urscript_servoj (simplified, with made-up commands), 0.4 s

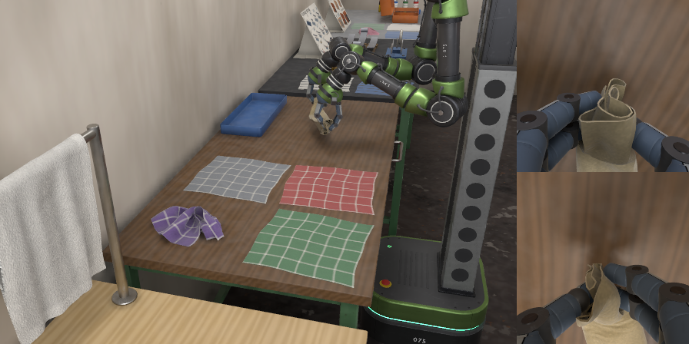R joints -23 -2 115 -10 -73 -166, 481 -68 927, 2 0 -100, -99 -16 -2, 0, tips 0 -6 146, 12 9 147, -12 11 147. L joints -21 -15 127 -23 -78 -147, 407 144 927, 2 0 -100, 97 25 2, 1, tips 0 9 146, 12 -9 147, -12 -9 147. Torso joints 684. Base. Camera 153 1820 1585, 27 -85 -45, -96 -28 -3
right: servoj([-0.4094, -0.0352, 2.0103, -0.1711, -1.2762, -2.9035])
right: rq_move(255)
right: set_thumb([0.000, -0.006, 0.146])
right: set_index([0.012, 0.009, 0.147])
right: set_middle([-0.012, 0.011, 0.147])
left: servoj([-0.3635, -0.2626, 2.2253, -0.4008, -1.3592, -2.5603])
left: rq_move(253)
left: set_thumb([0.000, 0.009, 0.146])
left: set_index([0.012, -0.009, 0.147])
left: set_middle([-0.012, -0.009, 0.147])
set_torso([0.684])
set_base([0.000, 0.000, 0.0000])

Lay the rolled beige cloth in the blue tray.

right: servoj([-0.2967, 0.0600, 1.9349, -0.1642, -1.2584, -2.9287])
right: set_thumb([0.000, 0.026, 0.124])
right: set_index([0.012, -0.016, 0.133])
right: set_middle([-0.012, -0.016, 0.133])
left: servoj([-0.3694, -0.0694, 2.0782, -0.3877, -1.3603, -2.6037])
left: rq_move(255)
left: set_thumb([0.000, -0.022, 0.126])
left: set_index([0.012, 0.017, 0.133])
left: set_middle([-0.012, 0.015, 0.134])
set_base([0.000, 0.000, -0.0002])
